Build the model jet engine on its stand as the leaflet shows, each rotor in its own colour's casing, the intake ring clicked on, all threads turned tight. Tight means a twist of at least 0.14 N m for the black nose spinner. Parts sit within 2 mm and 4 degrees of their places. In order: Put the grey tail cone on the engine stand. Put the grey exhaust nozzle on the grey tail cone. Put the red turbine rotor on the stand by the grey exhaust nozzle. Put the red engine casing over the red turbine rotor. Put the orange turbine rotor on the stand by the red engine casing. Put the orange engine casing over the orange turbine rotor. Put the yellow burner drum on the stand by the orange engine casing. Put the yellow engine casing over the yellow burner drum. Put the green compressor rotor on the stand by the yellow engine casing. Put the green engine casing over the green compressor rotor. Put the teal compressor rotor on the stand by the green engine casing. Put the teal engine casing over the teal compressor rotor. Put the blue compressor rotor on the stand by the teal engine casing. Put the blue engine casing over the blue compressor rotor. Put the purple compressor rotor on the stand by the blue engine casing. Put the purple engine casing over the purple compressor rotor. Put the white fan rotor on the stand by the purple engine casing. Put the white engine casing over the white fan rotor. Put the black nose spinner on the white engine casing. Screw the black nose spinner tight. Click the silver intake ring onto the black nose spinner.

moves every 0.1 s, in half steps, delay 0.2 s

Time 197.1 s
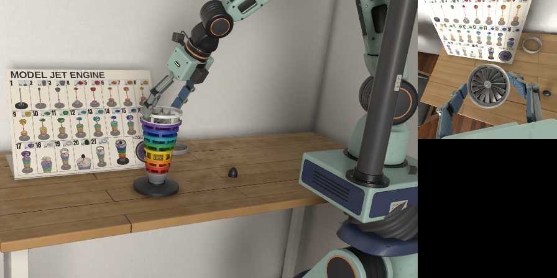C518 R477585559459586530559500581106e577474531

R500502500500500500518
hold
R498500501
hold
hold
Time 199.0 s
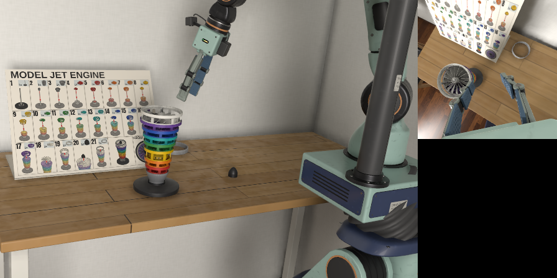C518 R495578582471595509530500595066e586471540

R581568529498470478500
R581570527500472479500e479510521
R581574527500472479500
R573576523503474480500
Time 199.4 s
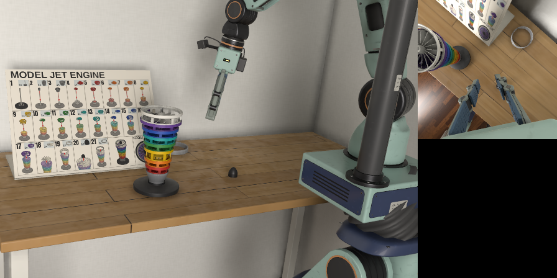C518 R512592589485599501507501600044e584473547

R564580521504478484500
R546582514501484489500
R530582510502490491500
R514566504
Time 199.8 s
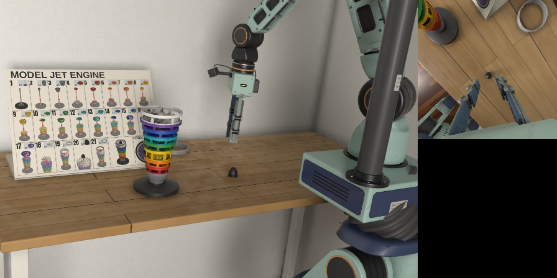C518 R528609594497600500489500599044e578476553

R504544501
R500522500
R500506500500500500500
hold
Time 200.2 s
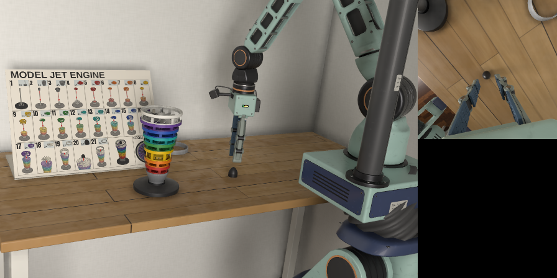C518 R530622595500600500486500599044e571482560

hold
hold
hold
R498514499
R495528497
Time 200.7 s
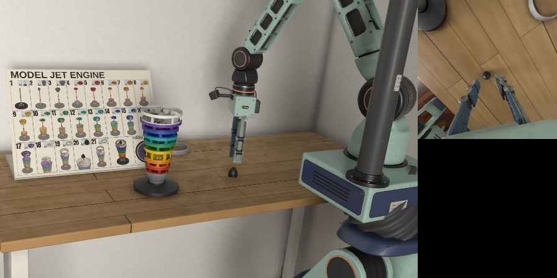C518 R530622595500600500486500599044e570482560

R497532497
R499530498
R500528500
R500526500
